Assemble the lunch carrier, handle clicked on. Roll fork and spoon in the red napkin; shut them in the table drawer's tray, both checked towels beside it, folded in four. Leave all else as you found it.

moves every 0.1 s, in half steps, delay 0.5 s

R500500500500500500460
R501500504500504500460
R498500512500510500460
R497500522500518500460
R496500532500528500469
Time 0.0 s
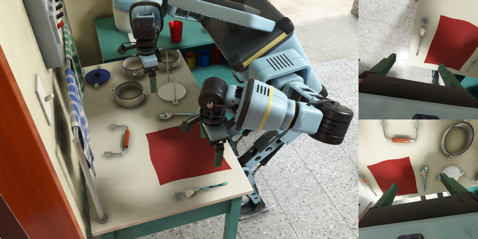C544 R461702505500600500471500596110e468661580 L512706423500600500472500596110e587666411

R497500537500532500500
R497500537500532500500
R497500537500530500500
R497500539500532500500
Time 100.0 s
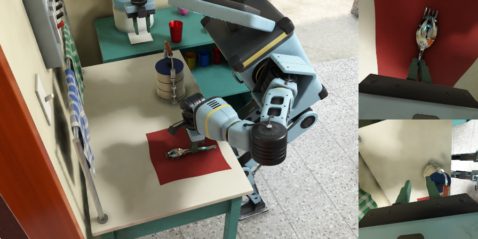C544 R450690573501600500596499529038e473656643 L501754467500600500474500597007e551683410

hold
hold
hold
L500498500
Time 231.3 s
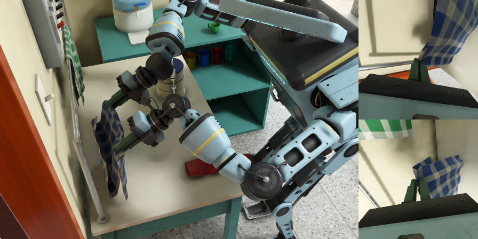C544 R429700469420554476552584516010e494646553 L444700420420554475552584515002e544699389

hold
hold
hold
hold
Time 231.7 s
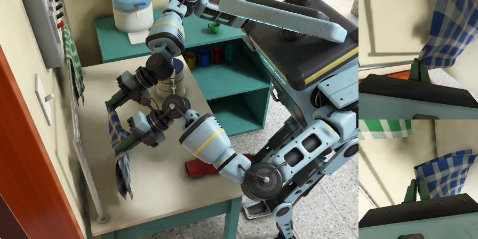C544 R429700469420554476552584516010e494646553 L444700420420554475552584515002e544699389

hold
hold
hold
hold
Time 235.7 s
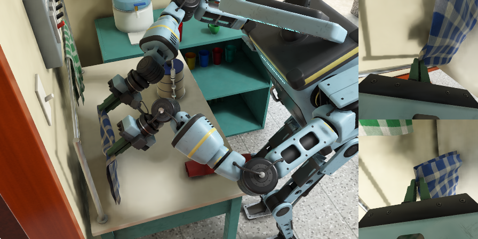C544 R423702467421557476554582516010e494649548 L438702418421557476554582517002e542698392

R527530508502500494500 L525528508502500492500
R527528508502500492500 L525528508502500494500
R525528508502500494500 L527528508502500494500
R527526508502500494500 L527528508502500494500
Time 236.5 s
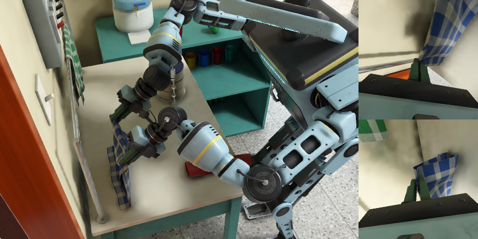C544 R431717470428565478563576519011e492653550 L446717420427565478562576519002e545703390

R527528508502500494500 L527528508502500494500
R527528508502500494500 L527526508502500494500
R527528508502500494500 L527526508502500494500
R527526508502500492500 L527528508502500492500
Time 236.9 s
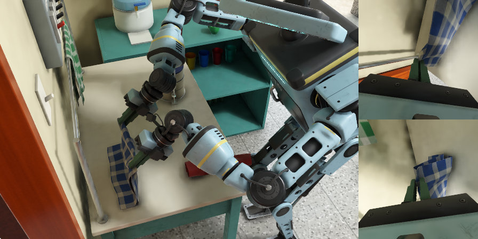C544 R437723472430568479565573520011e492654551 L452722422430568479565573520002e548707388

R524526510502500492500 L525528508502500492500
R526526510502500494500 L524526510502500494500
R527528508504500495500 L527526508502500494500
R527528508504500495500e500502494 L527526508502500494500
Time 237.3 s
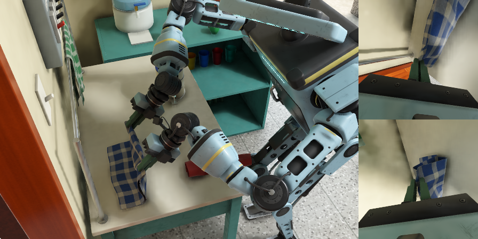C544 R443729473433572480568570521011e492655552 L458728424433571480568570521002e551710387

R527526508502500492500 L527528508502500492500
R527524508500500492500 L527526508502500492500
R529526509502500494500 L527526508502500492500
R527526508502500494500 L529526509502500494500
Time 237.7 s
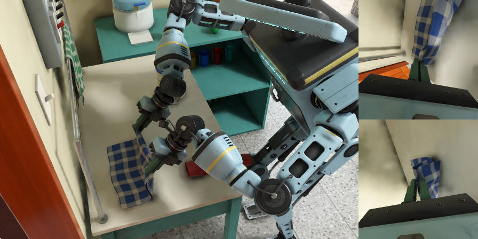C544 R448734475436575480571567522011e491657553 L463734426436574481571567522002e553713386

R529526509502500492500 L529526509502500494500
R528526511502500492500 L529526509502500492500
R529526509502500494500 L529526509502500492500
R529522509502500494500 L529522509502500494500
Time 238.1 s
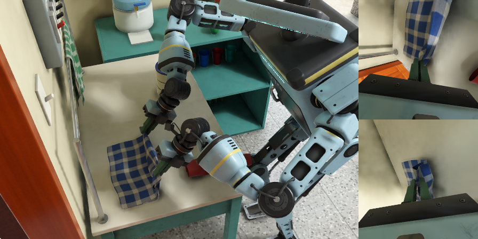C544 R455740477441578482575562523011e491658553 L469740427440578482575562523002e556716385

R531520509502500494500 L531520509502500494500
R533518510501500496500 L533518510
R533516510501500496500e499500496 L532516512501500496500
R527510508e501498496 L527512508e508502494
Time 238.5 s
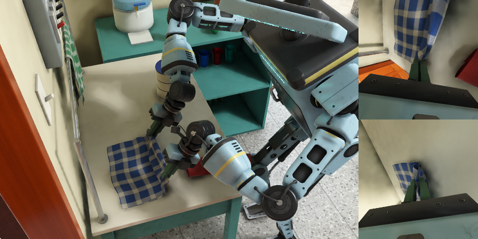C544 R461746479444581483578558524011e490661554 L476746429444581484578558524002e558719385

R521506506 L519506506
R510502503 L510500503
hold
hold
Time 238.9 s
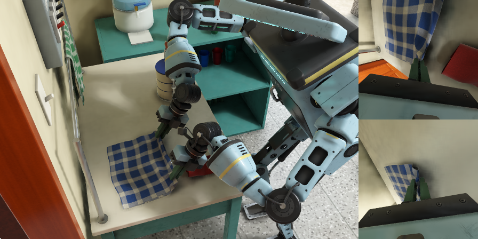C544 R468750481447583484580555524011e490663554 L483750432447583484580556524002e562721384

hold
R500498500500500500517 L500500500500500500522
hold
R500500500
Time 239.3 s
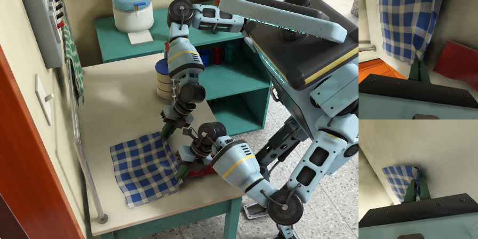C544 R471752482448584484580555524011e490663554 L486751433447584485580555524002e563722383

hold
hold
R502498501 L500498500
R504494501 L502494501
R504490501 L504490501
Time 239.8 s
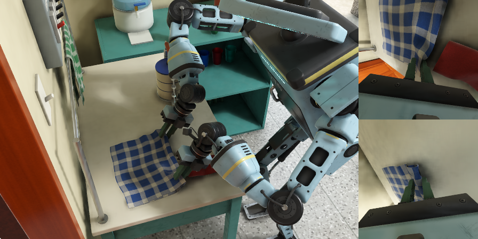C544 R471751482448584484580555524027e490663554 L486751433447584485580555524021e563722383

R504488501 L506488502
R506488502 L506490502
R506484502502500501500 L506486502
R510466503501500504500 L510466503498500501500
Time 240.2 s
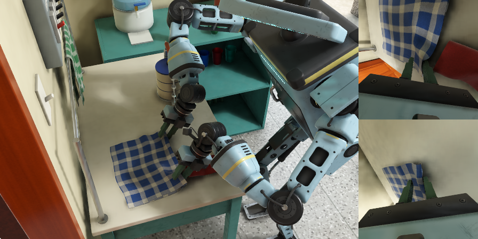C544 R472751482448584484580555524028e490663554 L486751433448584485580555524024e563722383

R511444504498500508500 L513446504496498505500
R507436504496500511500e510456516 L507436504496500511500
R498434501496500513509 L497434503496500513511
R489434501496500513500 L489434501496500513500
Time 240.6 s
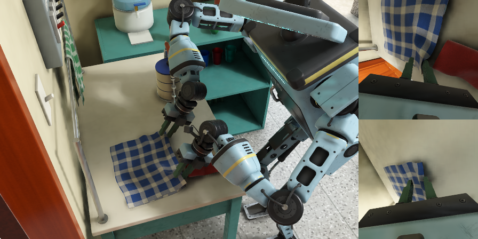C544 R473748482448584484580554524028e490661555 L488749433448584485580555524024e563721383

R484434499495502515500 L484432499495500515500
R481434500495502517500 L482434499495500517500
R479434500495500517500e514466510 L480434498495500517500
R477436499495500517500e514462515 L477436499495500517500
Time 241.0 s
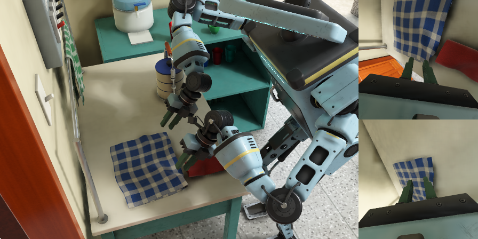C544 R474737483442580483576560524028e492655557 L489737434443580483577560523024e561719382

R476436497495500517500 L475436499495500517500
R476440497495500515500 L475440499495500515500
R474438496495500515500 L474438496495500515500
R472440496495500515500 L472440496495500515500
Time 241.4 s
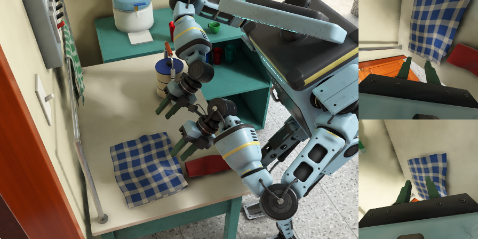C544 R471724483434573481570568521037e494648560 L486724434435573480570568521035e557714382

R468440494495500515500 L468440494495500515500
R464442493495500515500e502498513 L466442494495500515500
R462442493495500515500e498506514 L462442493495500515500
R460444494495500515500e501500511 L460444494495500515500
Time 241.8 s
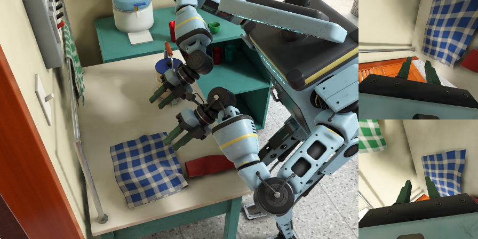C544 R466708482425562478560578518037e497641563 L480708433425563477560578518035e553708383

R457444491495500515500e505492504 L459444492495500515500
R457448489495500515500e504494501 L457448489495500515500
R457448489495500515500e502496499 L455448488495500517500
R455450488495500515500e503494497 L455452490495500515500
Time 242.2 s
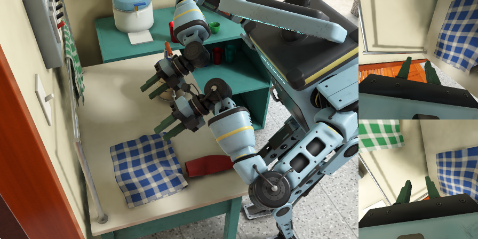C544 R459697481419554476551584516037e498639566 L474697432420554475552584516035e549702384

R454454488495500515500e502494494 L455454490495500515500
R452458487495500515500e499500491 L454456488495500515500
R450460487495500515500e497502489 L450460485495500515500
R448464486496500513500e495506488 L446464486496500513500
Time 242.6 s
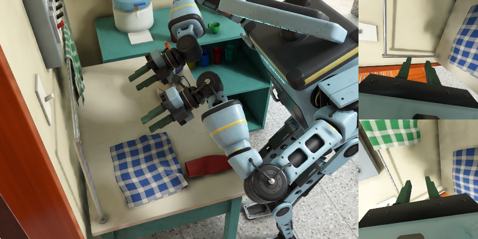C544 R449683479413542474540591512037e499638567 L464684430413542473540591513035e546697385

R446466486496498513500e494508486 L446466486496500513500
R454474486496498511500e496506486 L456474487496500511500
R467484490498500508500 L467482490498500508500
R485492495 L483490495
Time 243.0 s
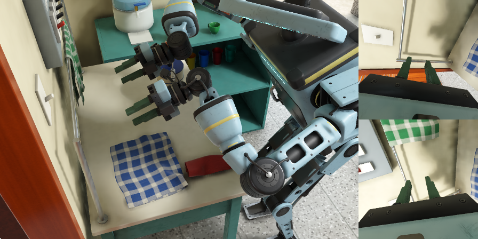C544 R439673477409531473530595509037e499637566 L454674428409531472530595510035e543692387

R496496499498500501500 L496496499499500502500
hold
hold
hold
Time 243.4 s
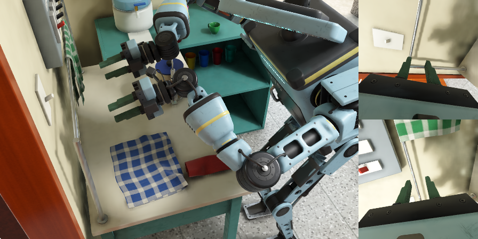C544 R429667474407523472522597507037e498638563 L444668425407523471522597507035e541689390

hold
B500499500
B500497500
B500493500
B500489500
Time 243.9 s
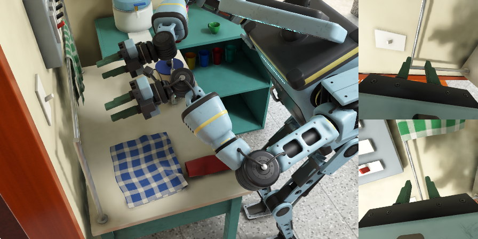C544 R427666474406521472520598506037e498639562 L442666424407521471520598507035e540689390

B500485500
B500481500
B500478500
B500476500
B500473500
